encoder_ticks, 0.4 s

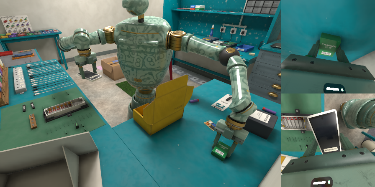R joints 90 46 -67 120 143 -136 50, 426 -193 194, -1 0 -100, -96 27 1, 71. L joints 92 70 -107 64 127 -60 -21, 536 561 15, 29 -12 -95, 39 92 0, 51. Torso joints 271. Base. Camera 1074 409 578, -78 -33 -53, -39 92 -1
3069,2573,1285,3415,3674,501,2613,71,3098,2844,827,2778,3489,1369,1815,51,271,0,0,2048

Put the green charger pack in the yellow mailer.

3071,2573,1285,3415,3675,500,2614,64,3187,2901,855,2855,3461,1252,1908,49,272,0,0,2048
